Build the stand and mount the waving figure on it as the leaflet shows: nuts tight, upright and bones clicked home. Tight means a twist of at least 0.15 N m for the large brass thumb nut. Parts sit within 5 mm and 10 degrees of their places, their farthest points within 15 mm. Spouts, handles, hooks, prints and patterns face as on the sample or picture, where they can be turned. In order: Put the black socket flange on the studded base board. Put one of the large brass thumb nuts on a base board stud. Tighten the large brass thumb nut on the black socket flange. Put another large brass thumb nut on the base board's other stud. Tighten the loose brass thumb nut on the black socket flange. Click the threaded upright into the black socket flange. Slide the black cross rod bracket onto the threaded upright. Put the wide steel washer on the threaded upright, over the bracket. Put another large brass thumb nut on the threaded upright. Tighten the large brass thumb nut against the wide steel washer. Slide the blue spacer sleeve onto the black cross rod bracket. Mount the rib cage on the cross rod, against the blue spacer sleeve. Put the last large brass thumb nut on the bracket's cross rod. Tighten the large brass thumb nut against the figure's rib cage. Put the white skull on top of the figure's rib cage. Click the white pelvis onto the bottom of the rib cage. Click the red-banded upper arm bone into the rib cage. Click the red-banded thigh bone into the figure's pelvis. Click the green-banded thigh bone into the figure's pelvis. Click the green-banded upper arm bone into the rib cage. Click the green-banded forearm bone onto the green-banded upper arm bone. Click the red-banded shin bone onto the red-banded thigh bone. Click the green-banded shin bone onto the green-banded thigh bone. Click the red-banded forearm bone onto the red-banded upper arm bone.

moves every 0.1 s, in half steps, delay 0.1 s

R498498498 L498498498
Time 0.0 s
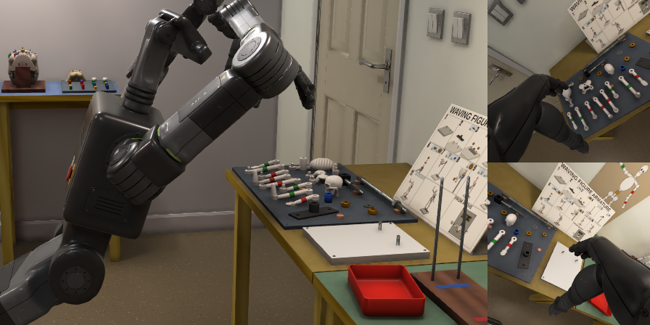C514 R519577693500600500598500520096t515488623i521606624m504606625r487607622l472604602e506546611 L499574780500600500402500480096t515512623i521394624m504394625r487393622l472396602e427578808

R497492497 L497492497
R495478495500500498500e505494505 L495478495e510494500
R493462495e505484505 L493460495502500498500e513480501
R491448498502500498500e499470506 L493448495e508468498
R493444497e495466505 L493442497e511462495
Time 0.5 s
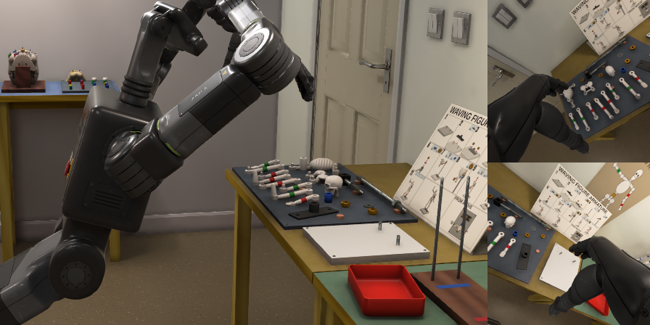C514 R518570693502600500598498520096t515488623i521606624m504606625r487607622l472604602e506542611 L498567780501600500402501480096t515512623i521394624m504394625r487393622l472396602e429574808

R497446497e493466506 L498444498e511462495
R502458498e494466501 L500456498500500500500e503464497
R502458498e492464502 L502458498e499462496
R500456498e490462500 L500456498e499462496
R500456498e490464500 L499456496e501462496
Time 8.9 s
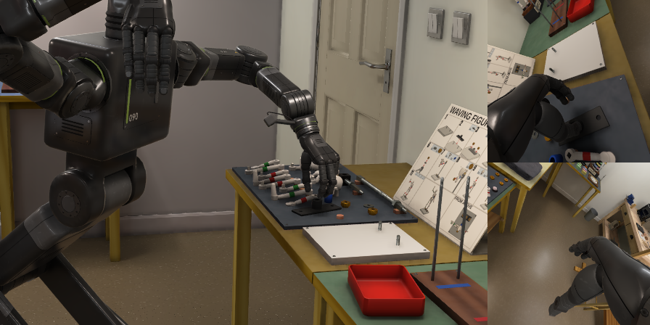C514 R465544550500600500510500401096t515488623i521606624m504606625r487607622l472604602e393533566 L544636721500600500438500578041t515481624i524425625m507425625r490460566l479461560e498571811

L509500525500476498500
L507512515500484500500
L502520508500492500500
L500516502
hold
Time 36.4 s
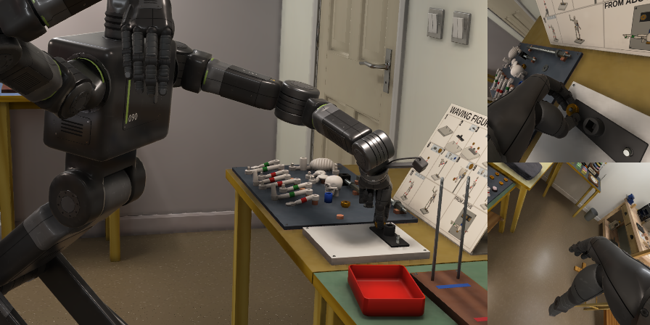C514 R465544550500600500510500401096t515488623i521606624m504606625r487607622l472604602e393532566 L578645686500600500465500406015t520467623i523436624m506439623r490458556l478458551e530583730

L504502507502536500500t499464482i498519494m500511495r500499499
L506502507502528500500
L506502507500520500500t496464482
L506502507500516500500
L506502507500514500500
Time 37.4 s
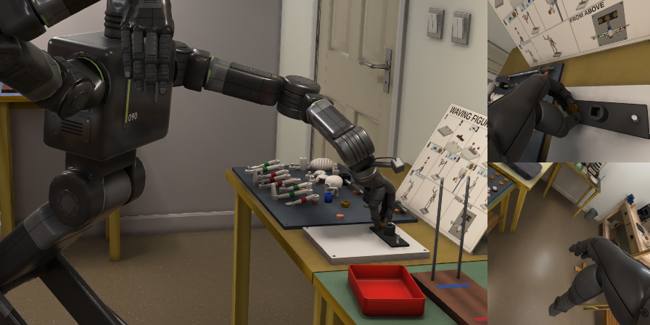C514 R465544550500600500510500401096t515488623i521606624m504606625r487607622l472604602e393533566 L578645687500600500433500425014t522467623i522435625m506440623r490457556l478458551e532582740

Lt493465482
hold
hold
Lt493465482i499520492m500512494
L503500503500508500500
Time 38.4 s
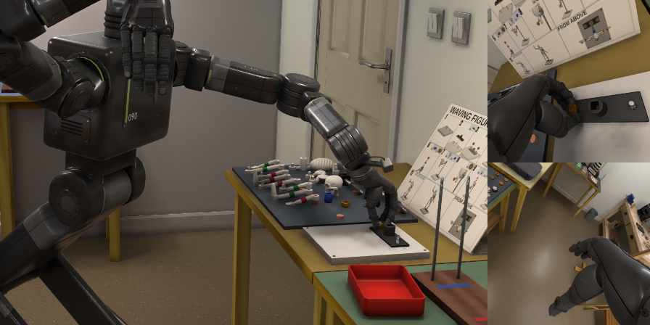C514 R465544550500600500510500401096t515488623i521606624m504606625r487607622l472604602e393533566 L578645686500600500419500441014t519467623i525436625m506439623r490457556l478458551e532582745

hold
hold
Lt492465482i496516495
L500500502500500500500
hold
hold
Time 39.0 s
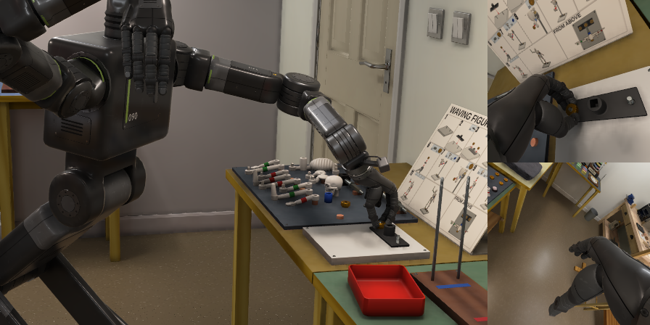C514 R465545550500600500510500401096t515488623i521606624m504606625r487607622l472604602e393533566 L578645686500600500418500442014t519466623i525436625m505438624r490457556l478458551e532582745

hold
Lt496479491i497511496m500509496
Lt499496499i500502500m500502500
Lt500501500i500499500m500499500
Lt499501500i500499500m501498500
Lt499501500i500498500m501497500
Lt499501500i500497500m500497500
Lt497506500i500495500m500494500r500502502l500501502
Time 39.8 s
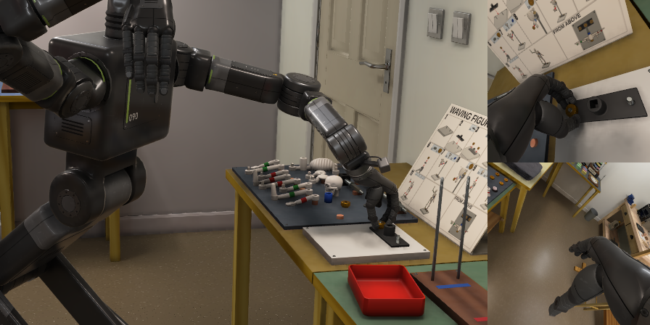C514 R465545550500600500510500401096t515488623i521606624m504606625r487607622l472604602e393533566 L579645686500600500418500443021t520470623i525433625m505435624r490457556l478458551e532582745

Lt496508501i499495500m501493501r500501504l501503503
Lt496507501m501496501r500503505l500502505
Lt498503501i499499500m501500501r500501506l500501503
Li499501500
Lr500499503l501500502
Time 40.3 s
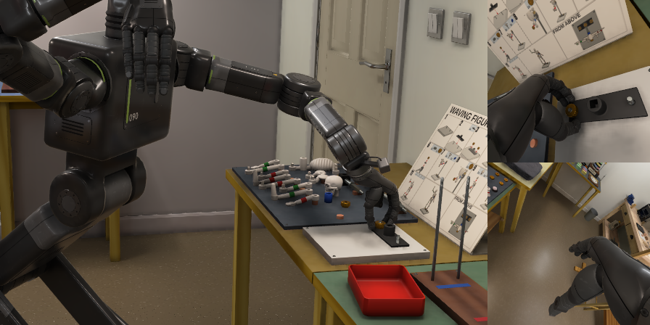C514 R465544550500600500510500401096t515488623i521606624m504606625r487607622l472604602e393533566 L579645686500600500418500443033t515477624i524429625m506430625r490460563l478461556e532582746

Lr500500502
Lr500500502
Ll500500502
L500492502r500500501
L503476503498502500500
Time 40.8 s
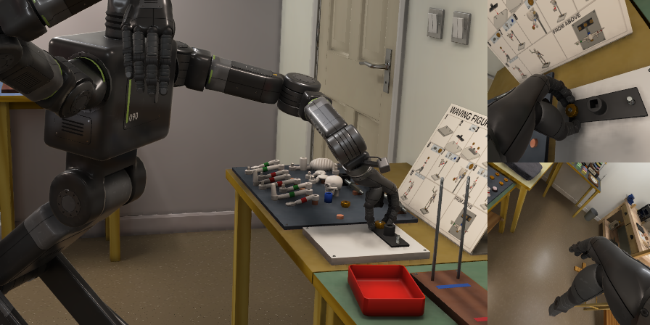C514 R465545550500600500510500401096t515488623i521606624m504606625r487607622l472604602e393533566 L579645686500600500418500443032t515477624i524430625m506430625r490460566l478461559e532581746

L499464515i500499500m500499500
L491464541500498500500
L479474572500494500500
L470484599500492500500
L466494614500492500500e478488605
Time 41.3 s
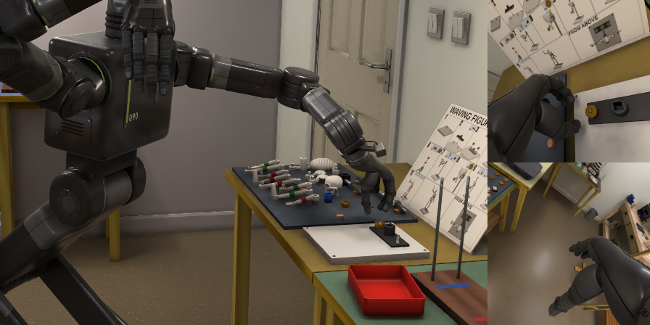C514 R465545550500600500510500401096t515488623i521606624m504606625r487607622l472604602e393533566 L575638699500600500419500441033t515477624i524429625m506429625r490460566l478461559e531578760

L467500618500492500500e470486605
L466502614500492502500e463488600
L469502603500492502500e462490586
L473504590500492500500
L476504575500494500500
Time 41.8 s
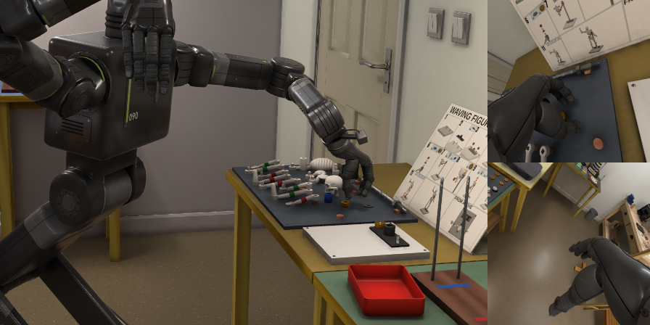C514 R465545550500600500510500401096t515488623i521606624m504606625r487607622l472604602e393533566 L568639727501600499424500436033t515477624i524429625m506429625r490460566l478461559e522575784

L480508558500496500500
L489516535
L495520515
L499512504
hold
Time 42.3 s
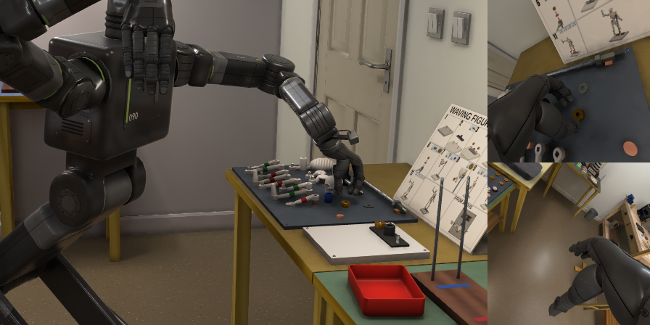C514 R465544550500600500510500401096t515488623i521606624m504606625r487607622l472604602e393533566 L565642735501600499425500434033t515477624i524429625m506429625r490460566l478461559e517576791

hold
hold
L498510500500498502500
L498522498t500499500i500502500m500502500
L498528498t500495499
L498522500t500499500m500501500
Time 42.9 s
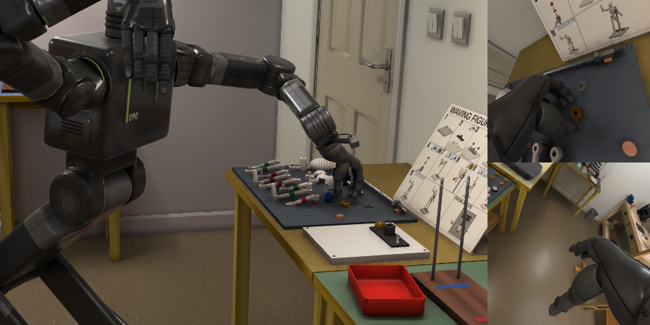C514 R465544550500600500510500401096t515488623i521606624m504606625r487607622l472604602e393533566 L565645735500600500425500434031t515477624i524430625m506430625r490460566l478461559e518577789

L498512500
hold
hold
Lt500498500i500502500m500502500
Lt500492500i500508500m500508500
Lt500498500i500501500m500501500
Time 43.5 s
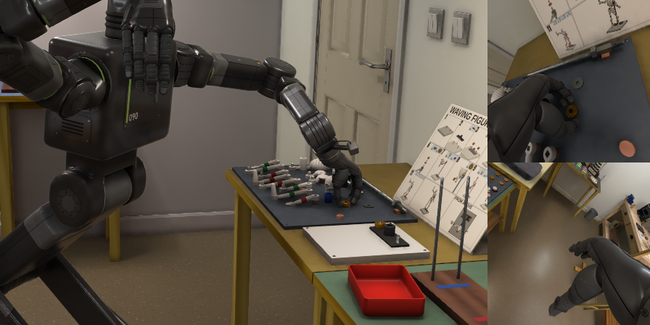C514 R465544550500600500510500401096t515488623i521606624m504606625r487607622l472604602e393533566 L565648735500600500425500434027t515474624i524432625m506432625r490460566l478461559e518578789

Lt500492498i500503499m500503499r500500499l501500499
Lt501487496i499506498m500505498r500500497l501500497
Lt501483495i499509498m500509497
Lr500500497l501500497
Lt501486496r500500497
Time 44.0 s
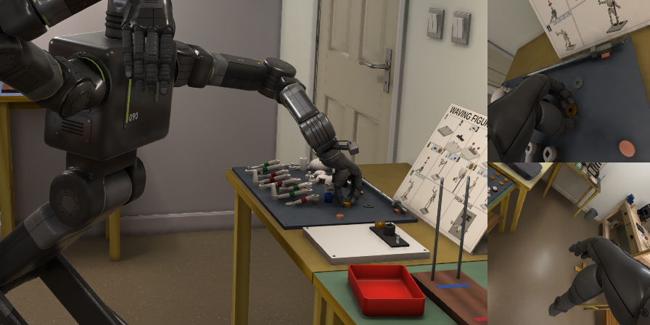C514 R465544550500600500510500401096t515488623i521606624m504606625r487607622l472604602e393533566 L565648735500600500425500434017t516468624i524436625m507436625r490460563l479461557e518578789

Ll500499498
Lr500500497l500500498
Ll500500498
L498496502r500499497l500499498
L498482502
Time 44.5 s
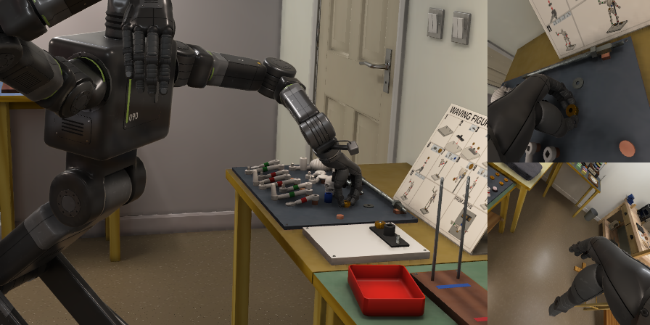C514 R465544550500600500510500401096t515488623i521606624m504606625r487607622l472604602e393533566 L565648735500600500425500434017t515468624i524436625m507436625r490460559l479460553e518578789

L501466496
L510460469502502500500r500499498l500499499
L519464438502506500500e532492452
L529468410500508500500e544492429
L532472395500508500500r499499499
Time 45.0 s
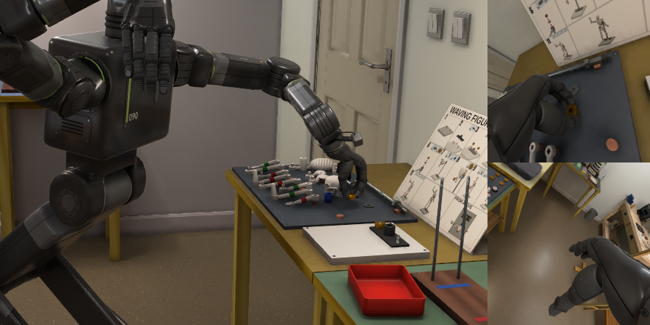C514 R465544550500600500510500401096t515488623i521606624m504606625r487607622l472604602e393533566 L568639724500600500423500436017t515468624i524436625m507436625r490458556l478459551e523576781

L532474386500510500500
L534474384500510500500
L534476384500510500500
L532478384500508498500e523494391
L532480384497508497500e515490390
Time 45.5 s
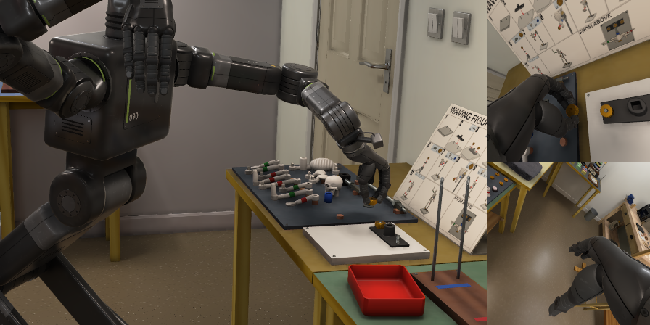C514 R465545550500600500510500401096t515488623i521606624m504606625r487607622l472604602e393533566 L577634694499600501418500443017t515468624i524436625m507436625r490458556l478458551e532576754

L530484385498508498500
L526494396500508498500
L523504409500508498500
L520512424500508498500
L516518441500506498500
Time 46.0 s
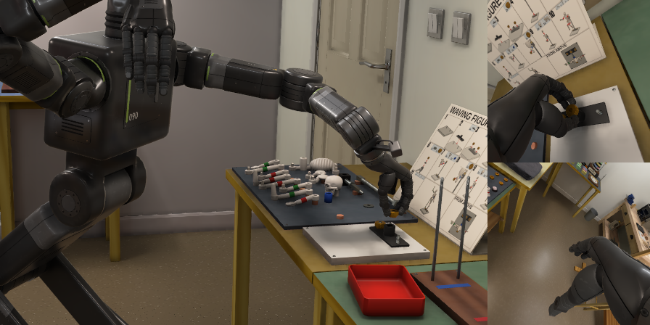C514 R465545550500600500510500401096t515488623i521606624m504606625r487607622l472604602e393533566 L584633667500600501414500449017t515468624i524436625m507436625r490458556l478458551e531576727

L509526467500504498500
L503526487
L500516500
hold
hold
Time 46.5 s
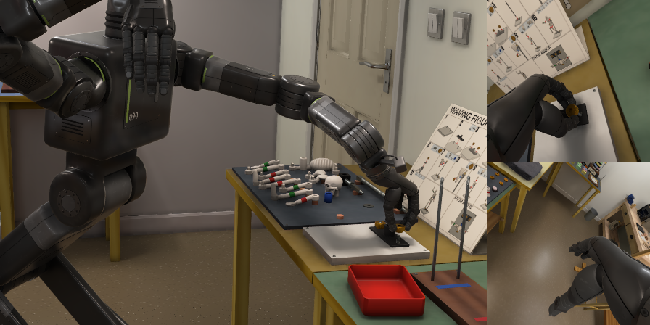C514 R465544550500600500510500401096t515488623i521606624m504606625r487607622l472604602e393533566 L585638662501600501413501450017t515468624i524436625m507436625r490458556l478458551e529579721

hold
L500498502
L500500502
L498502502
L498506502
L498508502
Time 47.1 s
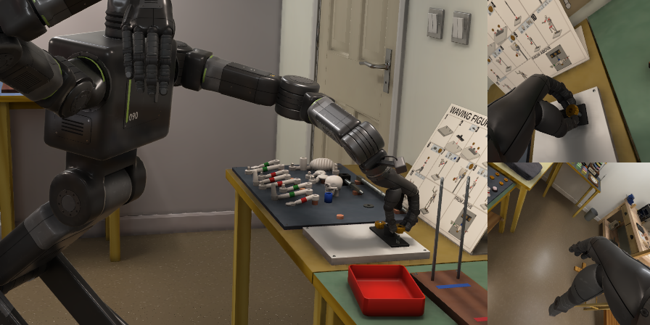C514 R465545550500600500510500401096t515488623i521606624m504606625r487607622l472604602e393533566 L585639662501600501413501450017t515468624i524436625m507436625r490458556l478458551e529579721

L498508502
L498506502
L498506502
L498508502
L500508502
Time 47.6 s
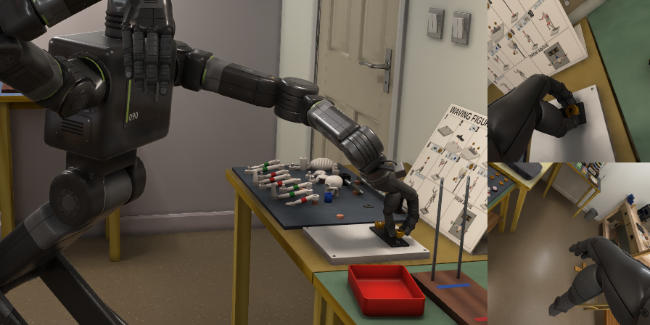C514 R465545550500600500510500401096t515488623i521606624m504606625r487607622l472604602e393533566 L585642662501600501413501450017t515468624i524436625m507436625r490458556l478458551e529581720

L500508502
L498508502
L498508502
L498508502
L498498502
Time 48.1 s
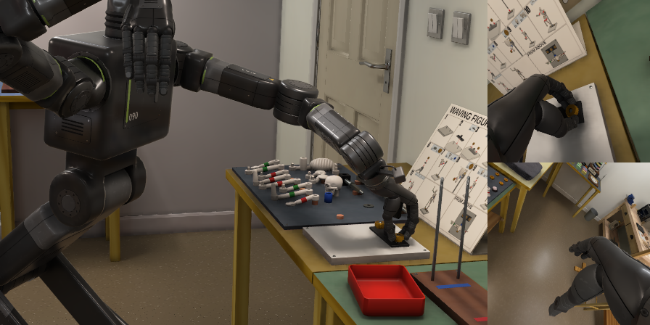C514 R465544550500600500510500401096t515488623i521606624m504606625r487607622l472604602e393533566 L585644662501600501413501450017t515469624i524437625m507437624r490458556l478458551e528582720

hold
hold
hold
hold
hold
L500498500500546500500
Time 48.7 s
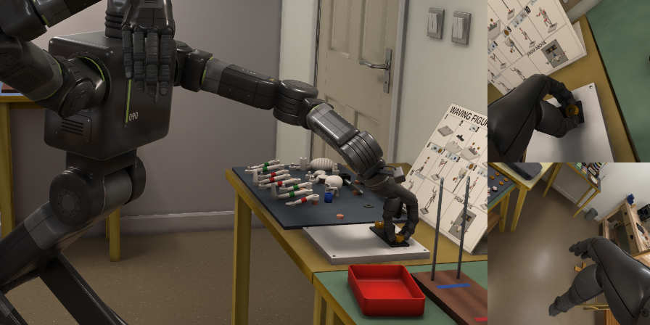C514 R465545550500600500510500401096t515488623i521606624m504606625r487607622l472604602e393533566 L585644662501600501413501450017t515469624i524436625m507436624r490458556l478458551e528582720

L500498500500592500500
L498498502500616500500e520488610
L498498502500610500500t502489497i499505498m499505498r500499500
L500498500500568500500t500496499i500502499m500502499r500499500
L500498500500528500500t499500500i500499500m500499500r500501500
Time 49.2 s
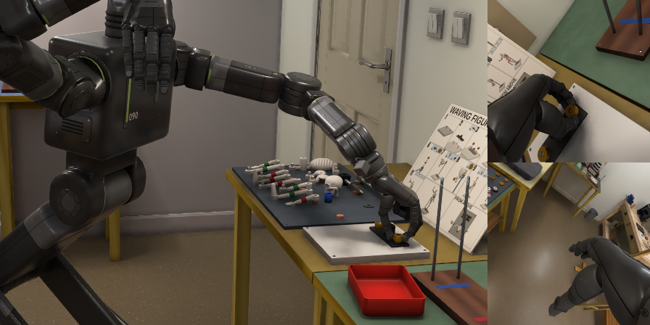C514 R465544550500600500510500401096t515488623i521606624m504606625r487607622l472604602e393533566 L585644662501600501404501528018t516469624i524437625m506437624r490457556l478458551e532580742

Lt499501500m501498500r500501500
Lt500501499i500497500m500498500
Lt501502500i500497500m500497500
Lt501502500i500497500
hold
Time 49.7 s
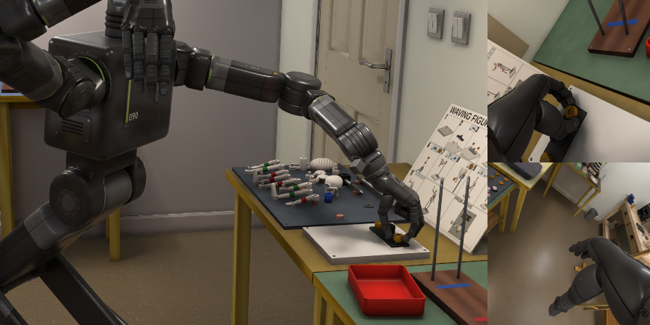C514 R465545550500600500510500401096t515488623i521606624m504606625r487607622l472604602e393533566 L585644662501600501405501530025t515473624i524433625m506433625r490458556l478458551e532580742

L498498502500492500500t500503500i500497500m500498500r500501502l500501501
L498498502498454500500t500509500i500492500m500492500r500501504l501503503
L498498502498412500500t500512500i500489500m500489500l501502505e494506426
L500498500500388498500m500491501r500501506l500501503
L502496502500390498500l500500502
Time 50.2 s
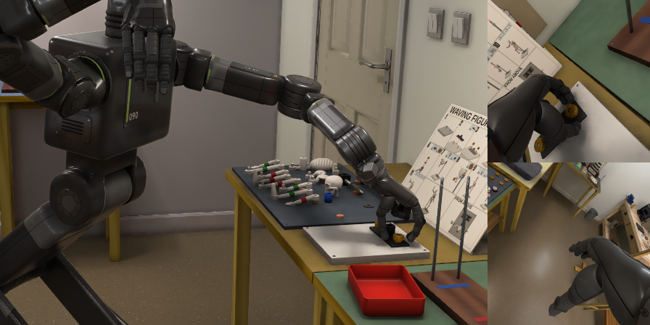C514 R465544550500600500510500401096t515488623i521606624m504606625r487607622l472604602e393532566 L585644662500600500402501479047t515484624i524422625m507422625r490460561l478461556e531581730

L508498508500430500500r500500504l500500502
L520496518500470500500r500500502l501500502
L522496536500494500500r500500502
L520498545l501500502
L523498540
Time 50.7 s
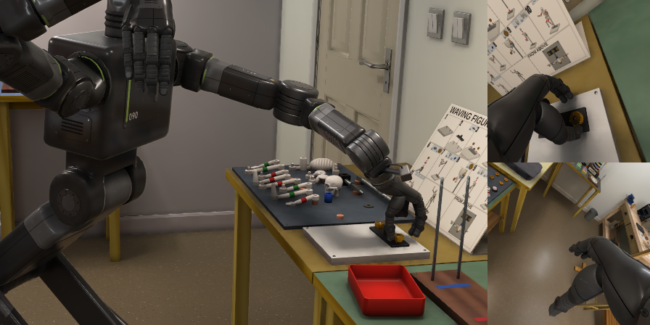C514 R465544550500600500510500401096t515488623i521606624m504606625r487607622l472604602e393532566 L589644667500600500414500450054t514490624i524421625m507421626r490460566l479461558e529583724

L534498525e503490503
L538498504t503494501
L533498483t504494501
L515498466t505496501
L496498462
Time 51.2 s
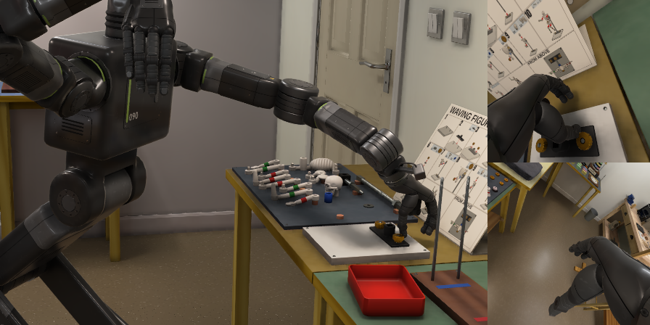C514 R465545550500600500510500401096t515488623i521606624m504606625r487607622l472604602e393533566 L597644668500600501414500450046t514482625i524421625m507421626r490460566l479461559e528581718

L477498470t504502500
L464500483t502504500
L462500506t499506500
L469500525t497506500
L488498539t494505500
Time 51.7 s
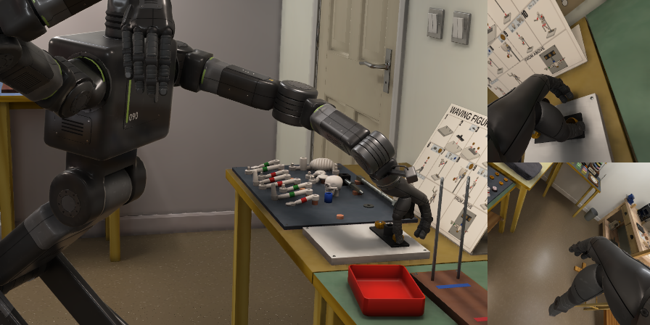C514 R465545550500600500510500401096t515488623i521606624m504606625r487607622l472604602e393533566 L590644664500600500414500450051t522487625i524421625m507421626r490460566l479461559e528582720

L507500543t492500500
L528498533t494496500
L538498516t497492500
L537498490t501492500
L525498472t503494500
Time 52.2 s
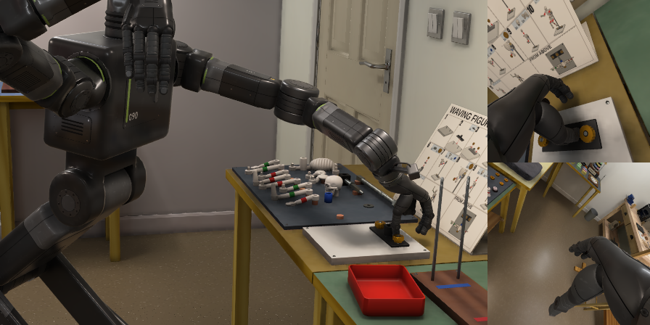C514 R465544550500600500510500401096t515488623i521606624m504606625r487607622l472604602e393532566 L595644671500600501414500450052t510488624i524421625m507421626r490460566l479461559e529582724

L504498462t506496500
L484498465t506500500
L469498478t504504500
L460498496t501508501e509498525
L466500522t498508501
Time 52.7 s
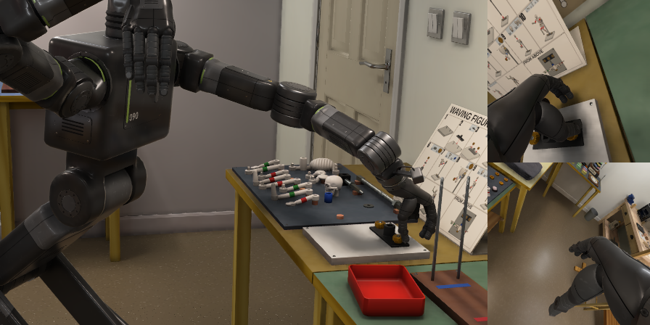C514 R465545550500600500510500401096t515488623i521606624m504606625r487607622l472604602e393533566 L592644663500600500413500450045t520481624i524421625m507421626r490460566l479461559e527582717

L478500538t495507500
L499500543t494503500
L519500541t494498500
L533498521t496494500
L539498502t500491500
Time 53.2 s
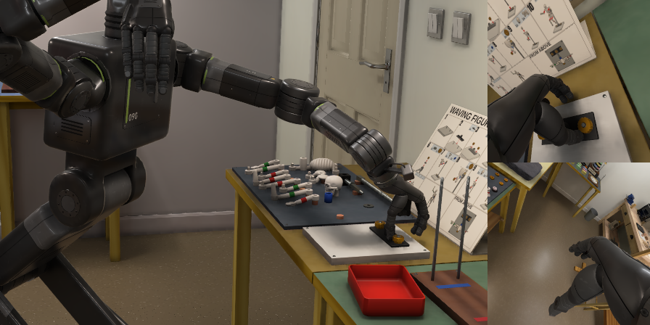C514 R465544550500600500510500401096t515488623i521606624m504606625r487607622l472604602e393533566 L593645671500600501414500450056t511492624i524421625m507421626r490460566l479461559e530582725

L530498477t503492500
L513498466t506494500
L490498463t506498500
L473498471t505502500
L463498492t503506501
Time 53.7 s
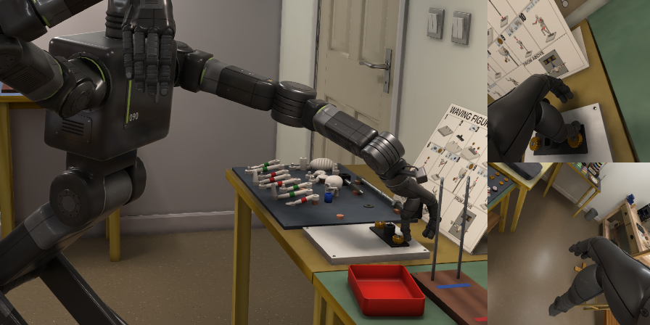C514 R465545550500600500510500401096t515488623i521606624m504606625r487607622l472604602e393533566 L595644664500600501414501450041t517477623i524421625m507421626r490460566l479461559e527582715

L459500509t500510501
L470502529t496512501
L480502537t490516502e512498546
L486502532t484519502
Lt477519502
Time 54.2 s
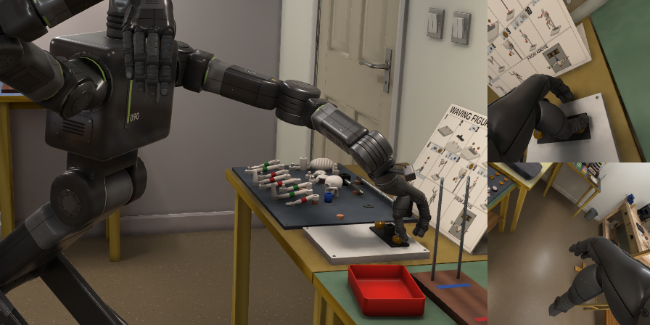C514 R465545549500600500510500400096t515488623i521606624m504606625r487607622l472604602e393533566 L591644667502600499414501449042t536478623i524421625m507421626r490460566l479461559e530582724

L487504515t472519501
Lt469520500
L490506510t466520499
L509506496t463520498
L528508479t461520497
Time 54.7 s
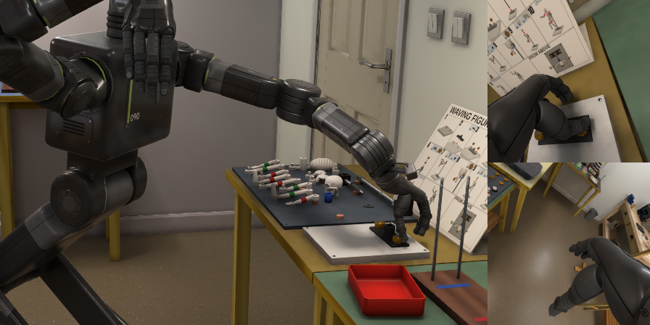C514 R465545550500600500510500401096t515488623i521606624m504606625r487607622l472604602e393533566 L592644667502600499415501448046t533482624i524421625m507421626r490460566l479461559e529582723

L526508478t464517495
L515504486t472513494
L505496497t480510495
L498486502t483508495
L493478508t486505496
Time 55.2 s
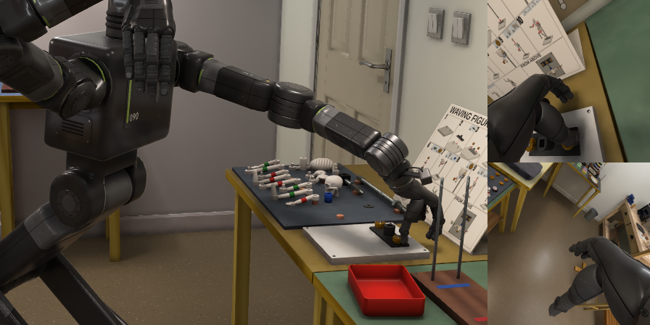C514 R465545550500600500510500401096t515488623i521606624m504606625r487607622l472604602e393533566 L598644662500600500414500449058t506494623i524421625m507421626r490460566l479461559e525581710

L482474512t489503497
L451482511t495497499
L424492500t514491504e519500557
L438500499t517490504
L471500500t514492503
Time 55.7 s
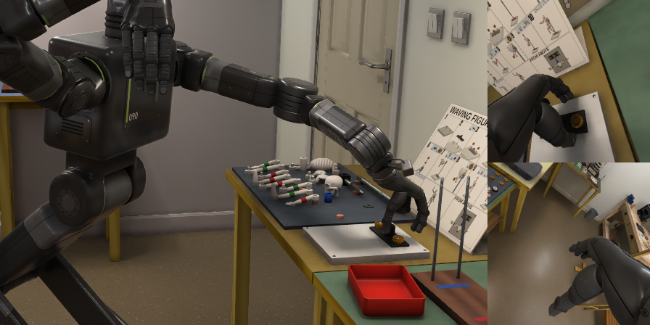C514 R465544550500600500510500401096t515488623i521606624m504606625r487607622l472604602e393533566 L586640663501600500414501450054t508490624i524421625m507421626r490460566l479461559e529580721

Lt507496501
hold
Li500502501m500503500
L498498502t501496500i500504501m500506500
L498500500t501495500i500505501
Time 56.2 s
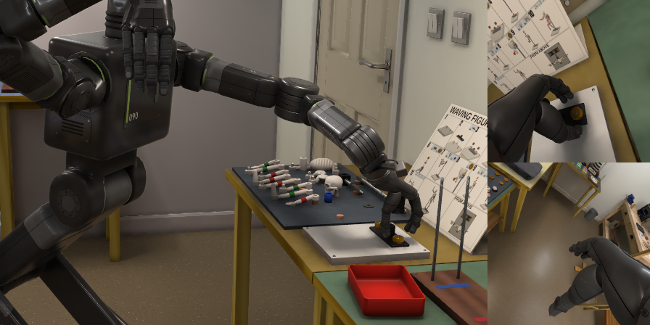C514 R465545550500600500510500401096t515488623i521606624m504606625r487607622l472604602e393533566 L585641662500600500414500450049t514486625i524422625m507422626r490460566l479461559e529580721

L498508500t501495500i500506500m500506500
L500516500t500493500i500507500m500506500
L500520502t500489500i500511500m500510500
L498518502t500488500i500507500m500506500
L498510502t500494499i500507499m500506499
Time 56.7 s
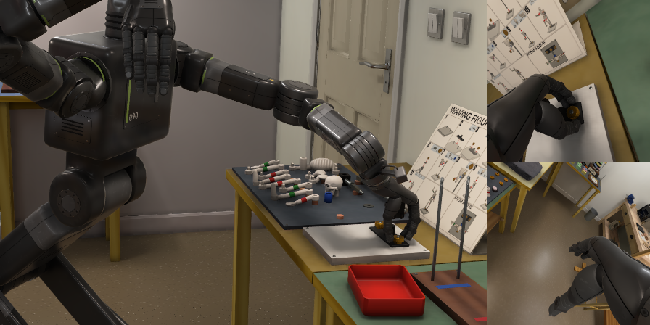C514 R465545550500600500510500401096t515488623i521606624m504606625r487607622l472604602e393533566 L585644662500600501414500450025t515474625i524434626m507434626r490460566l479461559e528582720

Li500504499m500505499
Lt501488497i499507498m499506498r500500499l500500499
Lt503474491i498513496m499512495r500500497l500500498
Lt505461482i497519493m499518491l501500497
Lt505460480i497519492m499519490r500500497
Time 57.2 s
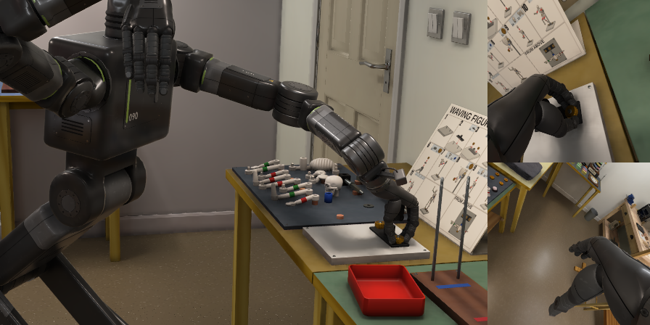C514 R465545550500600500510500401096t515488623i521606624m504606625r487607622l472604602e393533566 L585645662500600500413500450015t516469624i524440625m506437625r490460564l479461557e528583720

Lt503466484i497517493m499518491r500500497l501499497
Lt502470488i497514495m500516493r500500497
Lt503468486i496515494m501517492r500500497l500500498
Lt502473489i496513496m500515494r500500497l500500498
L499498504500502500500t501475490i497511496m499514494l500500498
